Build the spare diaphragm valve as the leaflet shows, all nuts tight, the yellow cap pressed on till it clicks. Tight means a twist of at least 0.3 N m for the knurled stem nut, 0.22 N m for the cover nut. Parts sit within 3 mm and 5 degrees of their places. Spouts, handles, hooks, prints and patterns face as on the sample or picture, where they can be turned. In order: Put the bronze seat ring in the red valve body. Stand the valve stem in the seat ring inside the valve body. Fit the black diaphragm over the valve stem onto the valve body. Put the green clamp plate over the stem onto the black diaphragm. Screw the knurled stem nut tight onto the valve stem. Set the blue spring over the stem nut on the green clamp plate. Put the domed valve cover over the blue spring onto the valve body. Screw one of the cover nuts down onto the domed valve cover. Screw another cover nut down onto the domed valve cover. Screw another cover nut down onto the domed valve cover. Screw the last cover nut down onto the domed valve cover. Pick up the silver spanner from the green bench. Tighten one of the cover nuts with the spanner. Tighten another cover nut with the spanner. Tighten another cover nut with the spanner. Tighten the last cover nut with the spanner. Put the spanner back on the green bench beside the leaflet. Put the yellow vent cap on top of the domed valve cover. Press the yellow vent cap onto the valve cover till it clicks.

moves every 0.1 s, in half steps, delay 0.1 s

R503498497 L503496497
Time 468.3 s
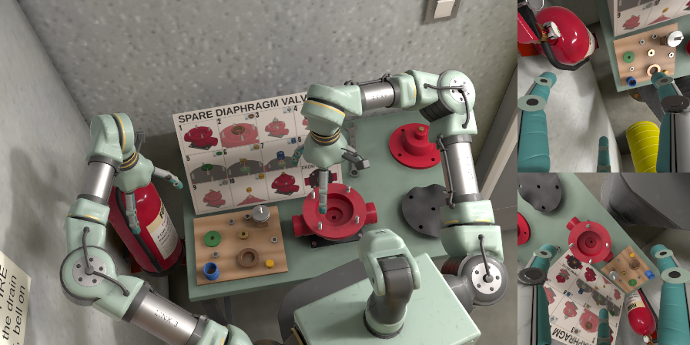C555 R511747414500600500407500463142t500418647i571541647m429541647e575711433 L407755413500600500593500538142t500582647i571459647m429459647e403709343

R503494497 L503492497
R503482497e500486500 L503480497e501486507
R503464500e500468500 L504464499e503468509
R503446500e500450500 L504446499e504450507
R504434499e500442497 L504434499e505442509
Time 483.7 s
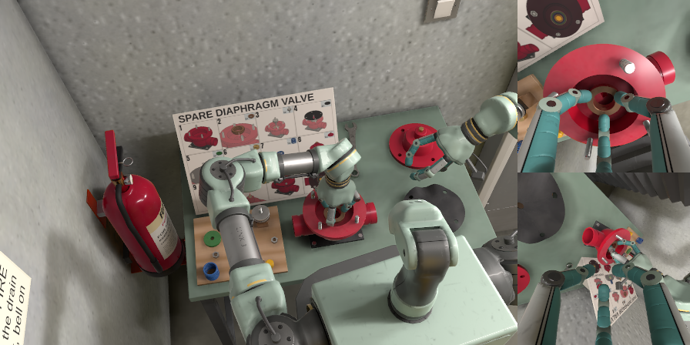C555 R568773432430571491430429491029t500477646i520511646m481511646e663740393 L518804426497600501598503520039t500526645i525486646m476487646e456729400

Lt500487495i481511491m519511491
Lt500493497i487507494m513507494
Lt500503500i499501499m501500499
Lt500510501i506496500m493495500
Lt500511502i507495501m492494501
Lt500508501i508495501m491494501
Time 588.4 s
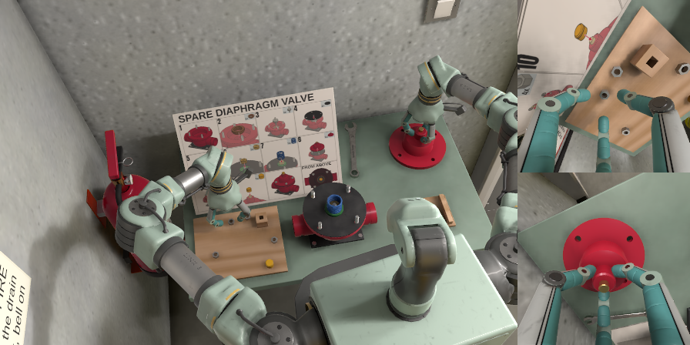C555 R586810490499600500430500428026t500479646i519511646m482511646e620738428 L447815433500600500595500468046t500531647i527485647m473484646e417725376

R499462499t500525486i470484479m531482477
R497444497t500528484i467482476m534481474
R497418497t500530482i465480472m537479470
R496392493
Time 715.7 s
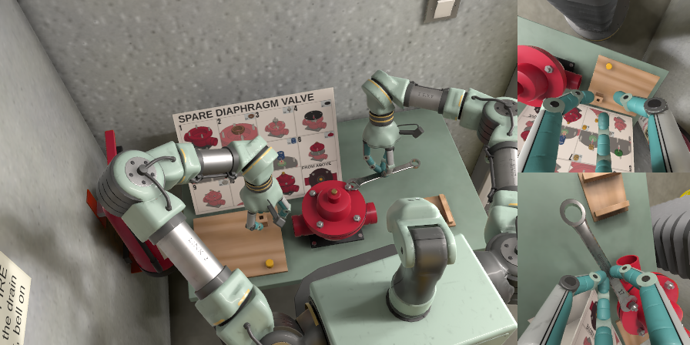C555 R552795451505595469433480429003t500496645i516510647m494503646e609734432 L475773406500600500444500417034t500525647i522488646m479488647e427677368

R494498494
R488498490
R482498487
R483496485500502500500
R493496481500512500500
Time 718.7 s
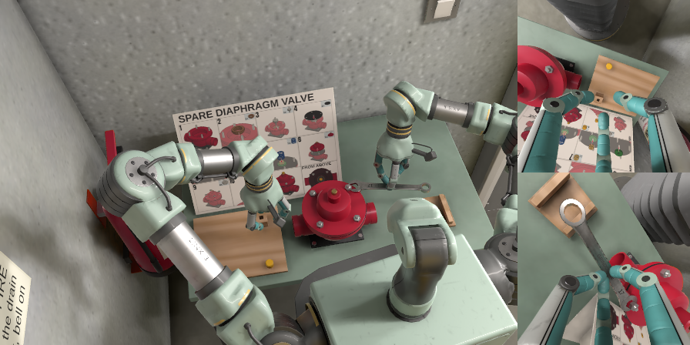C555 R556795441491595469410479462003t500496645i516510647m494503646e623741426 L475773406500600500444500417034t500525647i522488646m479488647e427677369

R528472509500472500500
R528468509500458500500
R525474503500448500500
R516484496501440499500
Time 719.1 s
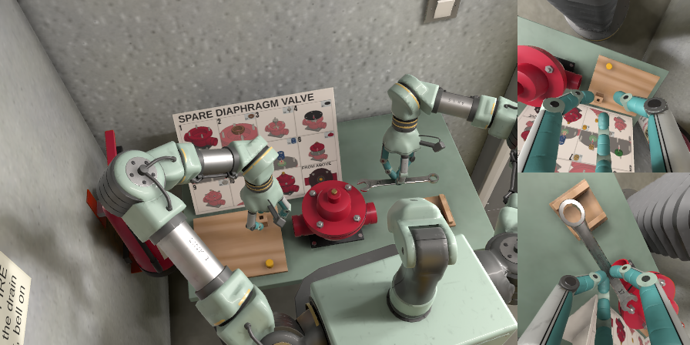C555 R561792442496595468418479447003t500496645i516510647m494503646e625737426 L475773406500600500444500417034t500525647i522488646m479488647e427677369

R499490487501436499500
R476494481501434499500
R458496479500436500500
R442500480500442500500
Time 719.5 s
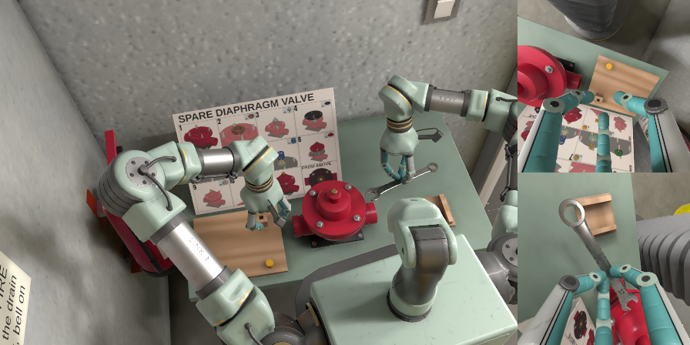C555 R561790441509595470443480420003t500496645i516510647m494503646e621731429 L475773406500600500444500417034t500525647i522488646m479488647e427677369

R438506484500450500500
R446516490500462500500
R461526493500472500500
R480520497
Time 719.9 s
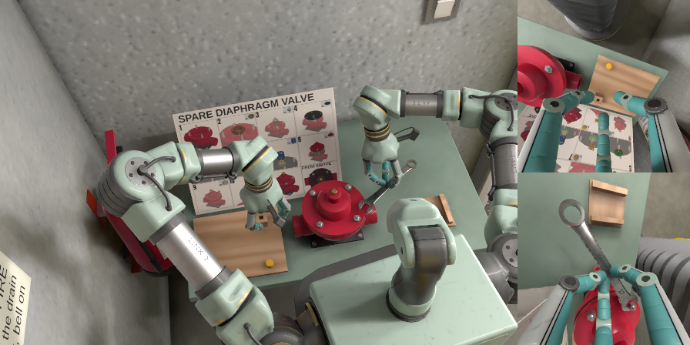C555 R552792439517595473467480408003t500496645i516510647m494503646e609729432 L475773406500600500444500417034t500525647i522488646m479488647e427677369

R492510497
hold
R500498497
hold
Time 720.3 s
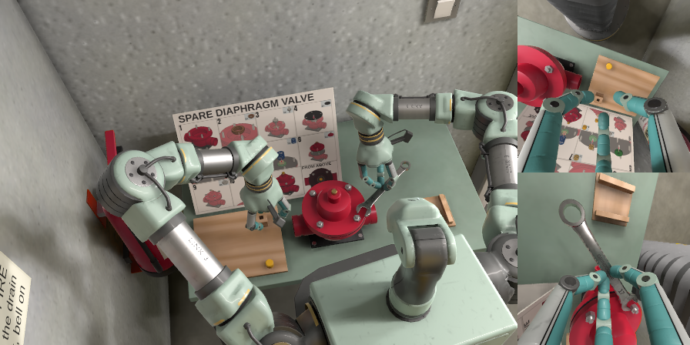C555 R549795439518595474473480406003t500496645i516510647m494503646e605730433 L475773406500600500444500417034t500525647i522488646m479488647e427677369

hold
R494500497497500500500
R489502497493500498500
R486502494
R487500493
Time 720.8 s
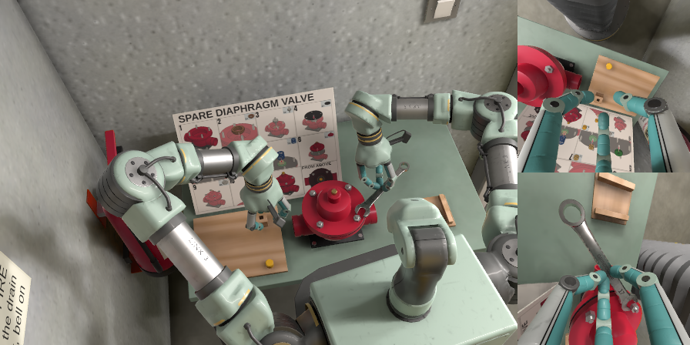C555 R548795438519594472473477406003t500496645i516510647m494503646e604731433 L475773406500600500444500417034t500525647i522488646m479488647e427677368

hold
R499496493
R504496493
R507496490500504500500
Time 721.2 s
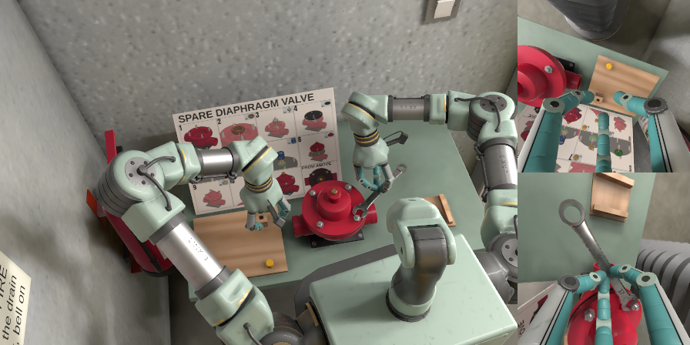C555 R547796438519594471473477407003t500496645i516510647m494503646e602731434 L475773406500600500444500417034t500525647i522488646m479488647e427677369

R514498486500516500500
R520498481500528500500
R526498475500536500500
R525496474500536500500e544532486
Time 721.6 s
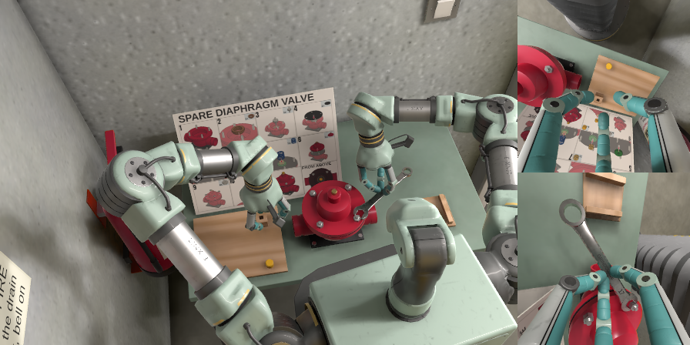C555 R549796435516594469463477410003t500496645i516510647m494503646e606732433 L475773406500600500444500417034t500525647i522488646m479488647e427677369

R517496481500524500500e527522491
R507498487
R499498493500502500500
R496498496
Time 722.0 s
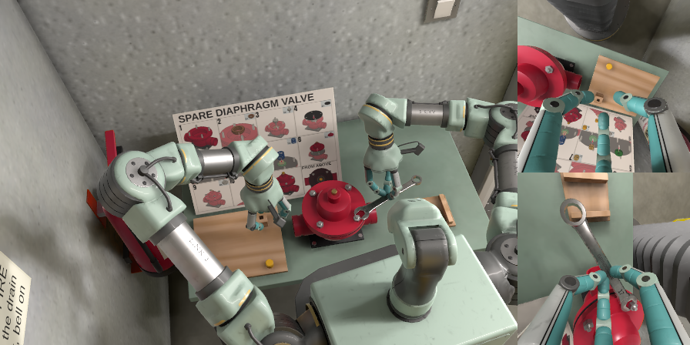C555 R552796433511594468451477416003t500496645i516510647m494503646e612736431 L475773406500600500444500417034t500525647i522488646m479488647e427677368

R496498496
hold
hold
hold
R493496493
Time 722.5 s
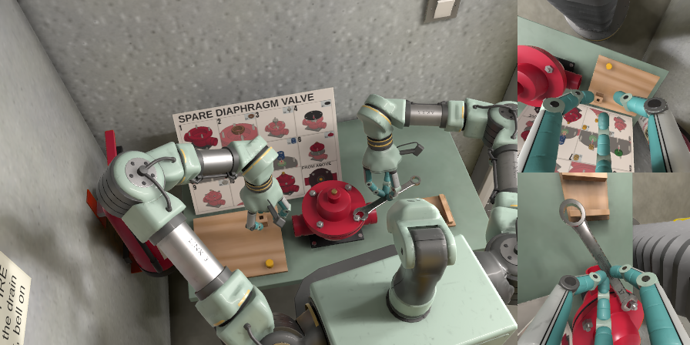C555 R551796432511594468451477416003t500496645i516510647m494503646e612736431 L475773406500600500444500417034t500525647i522488646m479488647e427677368

R489496488
R485496484
R489496483500502500500
R498496480500514500500
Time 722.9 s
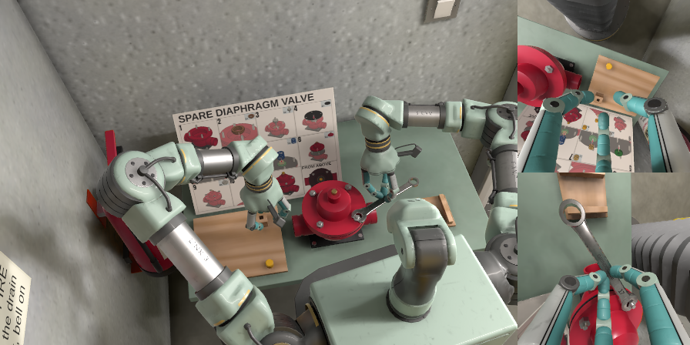C555 R549796431512594467451477416003t500496645i516510647m495503646e611737431 L475773406500600500444500417034t500525647i522488646m479488647e427677368

R510498476500528500500
R518498472500536500500
R516498468500540500500
R514496468500540500500
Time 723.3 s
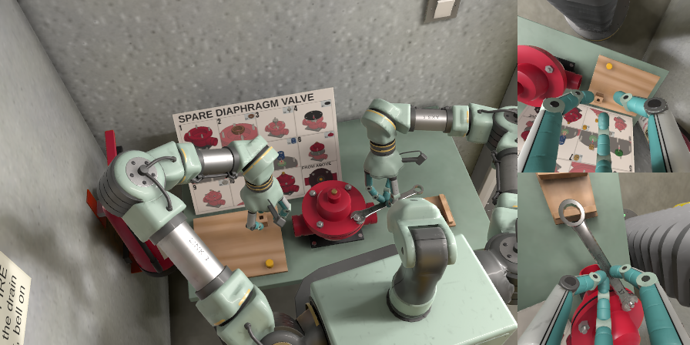C555 R551796427506594466439477424003t500496645i516510647m495503646e614739430 L475773406500600500444500417034t500525647i522488646m479488647e427677368

R514496468499540501500
R511496468499538501500
R508498468500538500500
R506498469500536500500
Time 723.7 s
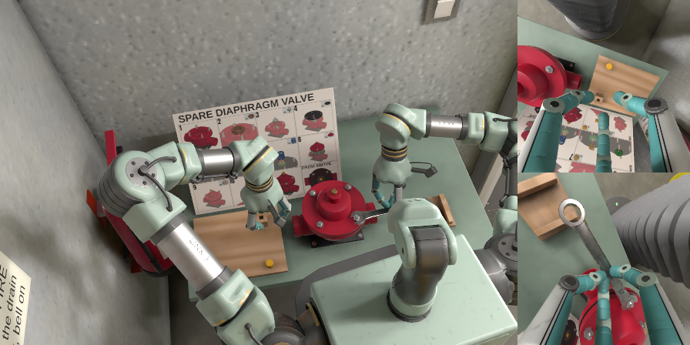C555 R553796422498594466423477441003t500496645i516509647m494503646e622744426 L475773406500600500444500417034t500525647i522488646m479488647e427677368

R505496468500536500500
R504496469500534500500
R502496468499534499500
R499498470500532500500
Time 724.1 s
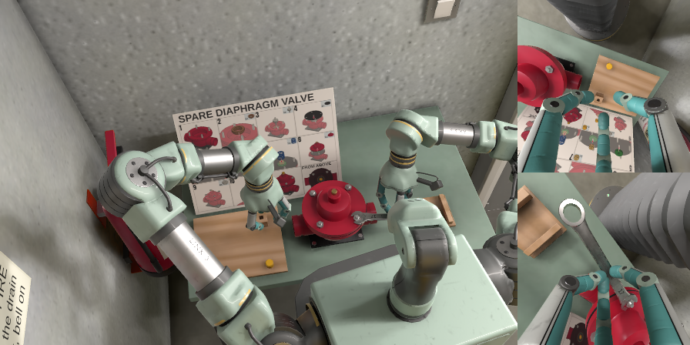C555 R554796418491594467412477459003t500496645i516510647m494503646e627748423 L475773406500600500444500417034t500525647i522488646m479488647e427677368

R499498470499530501500
R498498474499526501500
R498496477499524501500
R498496483500516500500
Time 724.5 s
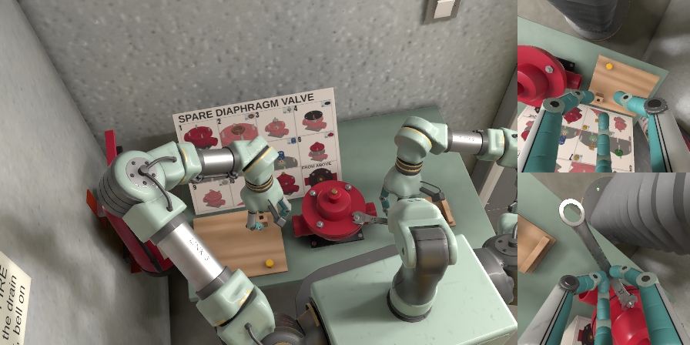C555 R554796414485594469406477475003t500496645i516509647m494503646e631751419 L475773406500600500444500417034t500525647i522488646m479488647e427678368

hold
hold
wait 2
R496498484500514500500
R494498473500528500500
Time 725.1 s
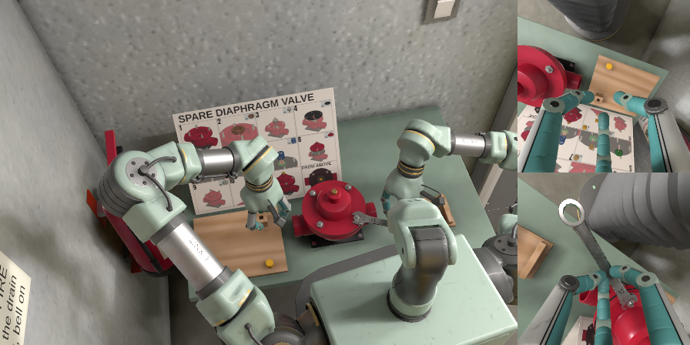C555 R554796412483594470405477481003t500496645i516509647m494503646e632753418 L475773406500600500444500417034t500525647i522488646m479488647e427678368

R492498466500536500500
R492496469500534500500
R492496477
R495496486499510499500
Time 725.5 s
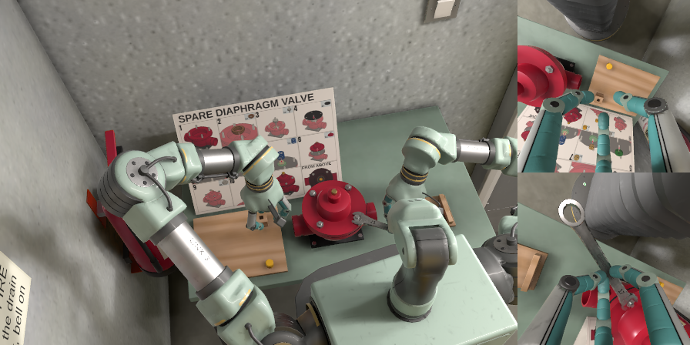C555 R553796408478594474403477498003t500496645i516509647m494503646e634756416 L475773406500600500444500417034t500525647i522488646m479488647e427677368

hold
R497498494
hold
hold
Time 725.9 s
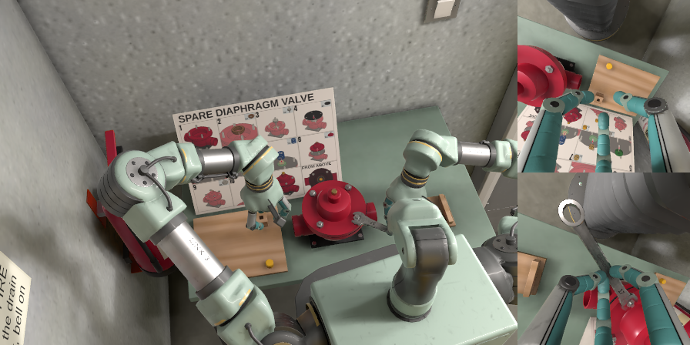C555 R553796407478594474403477502003t500496645i516509647m494503646e634756416 L475773406500600500444500417034t500525647i522488646m479488647e427678368

R500498500500492500500
R501498507500484500500
hold
R501498501500494500500
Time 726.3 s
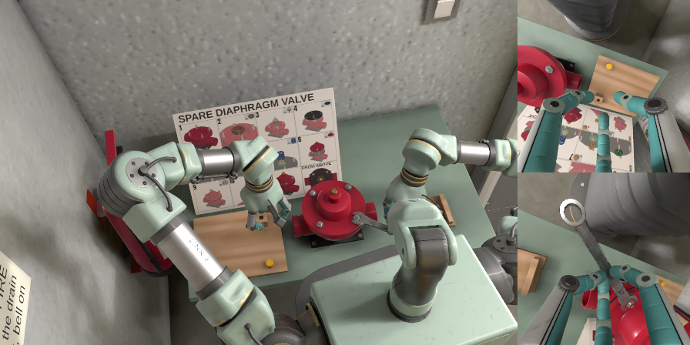C555 R553796408479594473403477497003t500496645i516510647m494503646e634756416 L475773406500600500444500417034t500525647i522488646m479488647e427678368

R504496496
R510496493
R520496492t500527479
R527496491500500500500
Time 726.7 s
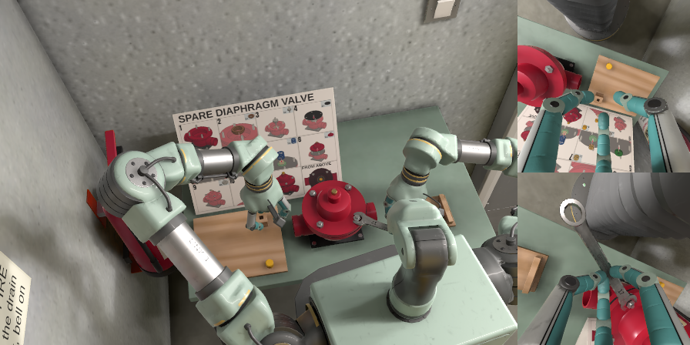C555 R554796408479594473403477496003t500496645i516510647m494503646e634755416 L475773406500600500444500417034t500525647i522488646m479488647e427678368

R531492489
R531482489
R523452492
R513420496
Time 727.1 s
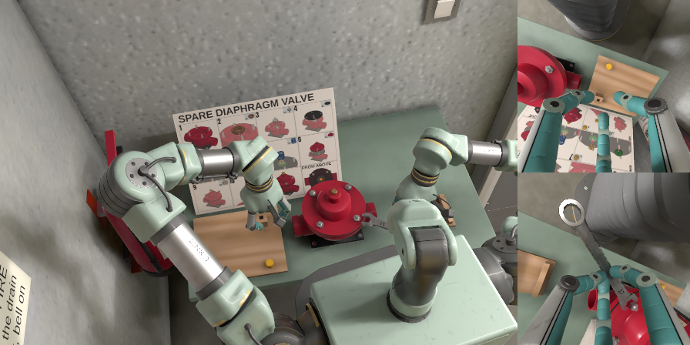C555 R560794407479594473403477497003t500496645i516510647m494503646e639754413 L475773406500600500444500417034t500525647i522488646m479488647e427678368

R504394499
R497390497500494500500
R479410495500468500500
R456436492500436500500
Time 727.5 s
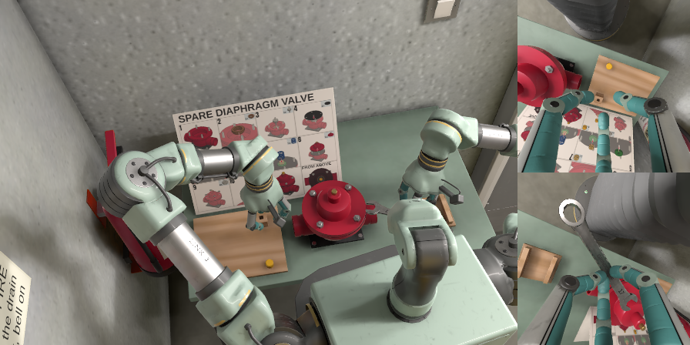C555 R561777407479594473403477495003t500496645i516510647m494503646e639746416 L475773406500600500444500417034t500525647i522488646m479488647e427678368

R437466489500410500500
R427484487500396500500
R424494487500392500500
R423496485500390500500
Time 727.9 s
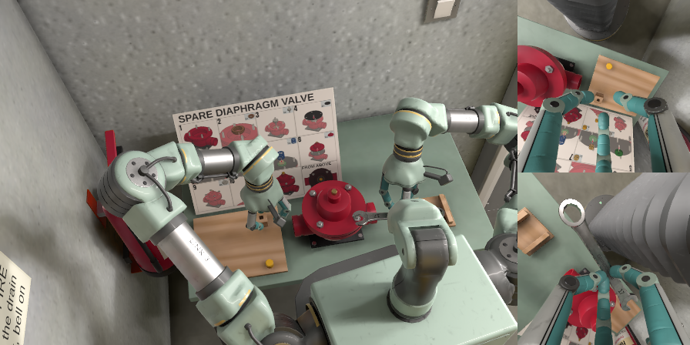C555 R551772405496594466419477447003t500496645i516510647m494503646e623738427 L475773406500600500444500417034t500525647i522488646m479488647e428678369

R424496484500390500500
R425498483500390500500
R425498483501390501500
R430498484501396501500
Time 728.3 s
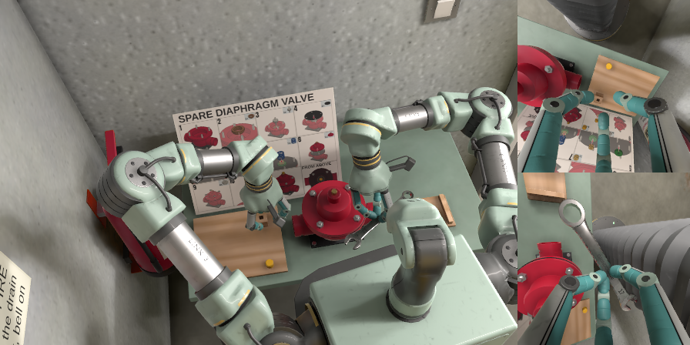C555 R540771403516594469461477411003t500496645i516510647m494503646e598728434 L475773406500600500444500417034t500525647i522488646m479488647e427677368

R452496488500426503500
R476498492
R497498497
hold
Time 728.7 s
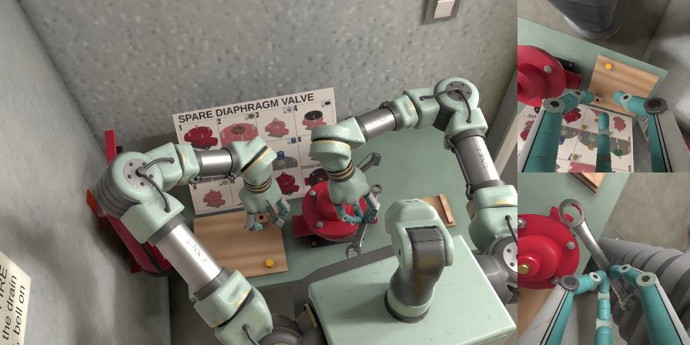C555 R530771401528594480508477403003t500496645i516510647m494503646e580719435 L475773405500600500444500417034t500525647i522488646m479488647e427677368

hold
hold
hold
R476496492501464499500
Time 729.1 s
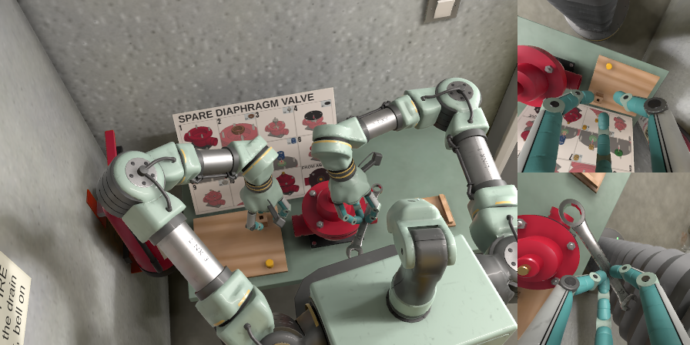C555 R530772402528594480508477403003t500496645i516510647m494503646e581719435 L475773406500600500444500417034t500525647i522488646m479488647e427677368

R451496486501426499500
R430496481501396499500
R438498484500410500500
R465498489500444500500
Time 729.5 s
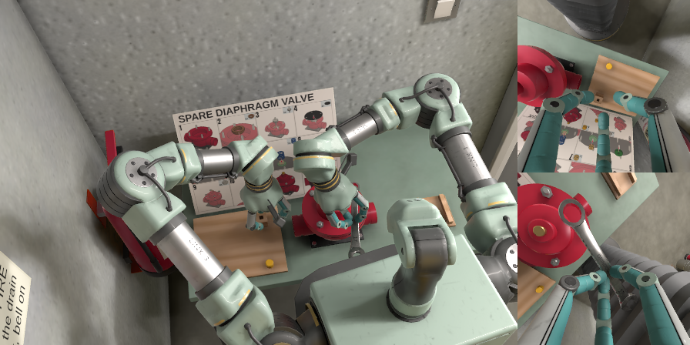C555 R522772400534594493547477415003t500496645i516510647m494503646e569713432 L475773406500600500444500417034t500525647i522488646m479488647e427677368

hold
R504496499
hold
hold
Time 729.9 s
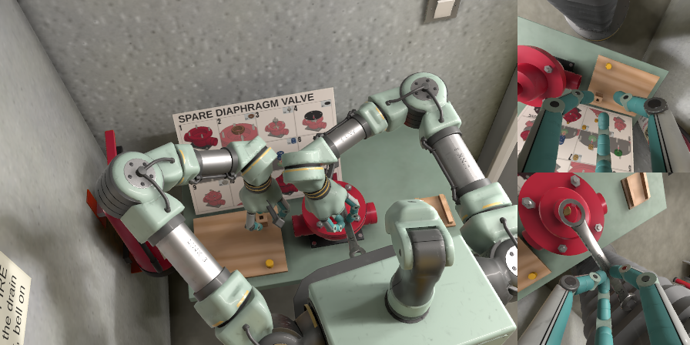C555 R519772400535594499560477424003t500496645i516510647m494503646e562708430 L475773406500600500444500417034t500525647i522488646m479488647e428677368

R500498497
hold
L490496496501492501500
L475492494501478501500e472516485
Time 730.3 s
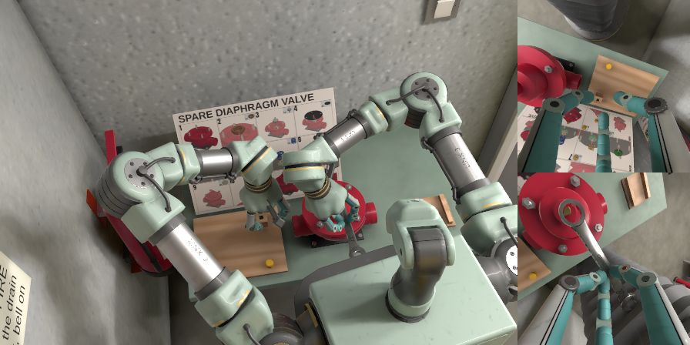C555 R519772400535594499560477424003t500496645i516510647m494503646e562708430 L475773405500600500444500417034t500525647i522488646m479488647e427677368

L448488492501458501500e443534466
L420484485500438500500e421546446
L399482483500424500500e413552429
L387480480500416500500e423542419
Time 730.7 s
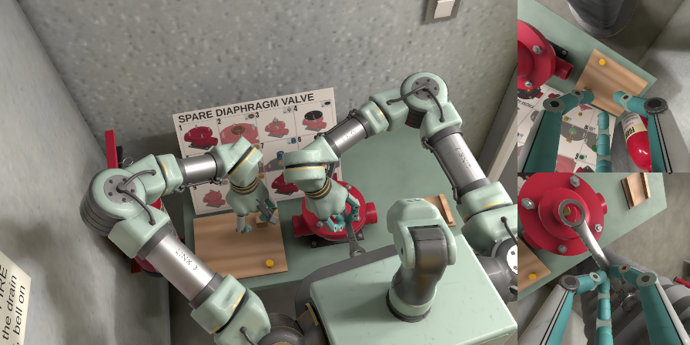C555 R519772400535594499560477424003t500496645i516510647m494503646e562708430 L465771404500600500468500405034t500525647i522488646m479488647e419681363

R494496497500488500500 L386480482500414500500e431542419
R483496494500470500500 L387478483499412501500e442538422
R466496491500442500500 L389478482499418501500e448542425
R449498485500418500500 L389478482499426501500e455542430
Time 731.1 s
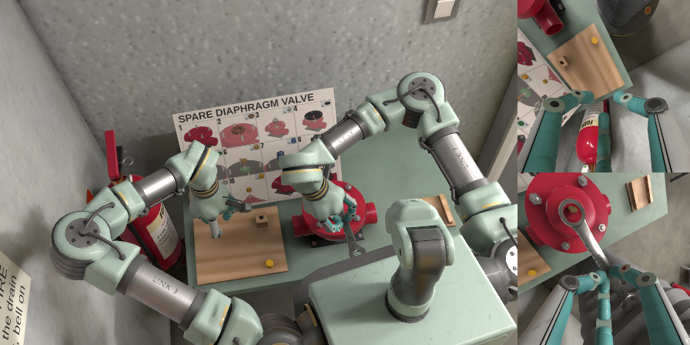C555 R517771399535594502567477430003t500496645i516510647m494503646e560707429 L445768401500600500519500402034t500525647i522488646m479488647e406689348

R438498484500400500500 L399480483501444501500
R434496483501394501500e434464460 L418482487501468501500
R435496484500392503500 L448488492500488503500
R438496484499392501500 L476492495
